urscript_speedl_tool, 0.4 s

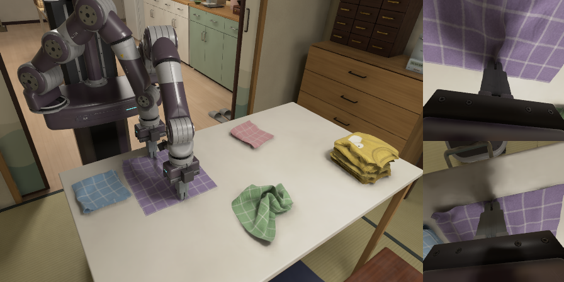R -191 623 840, -1 100 0, 84 1 54, 2. L -65 623 639, 1 100 -2, 84 0 54, 2. Base. Camera 1420, 2 56 83, 100 -4 0

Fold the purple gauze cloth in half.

speedl(in_tool([0.004, 0.049, -0.116, 0.00, 0.00, 0.00]), a=5) # right
rq_move(255) # right
speedl(in_tool([0.001, 0.051, -0.117, -0.01, -0.20, 0.00]), a=5) # left
rq_move(255) # left
set_base([0.000, 0.000, 0.000])
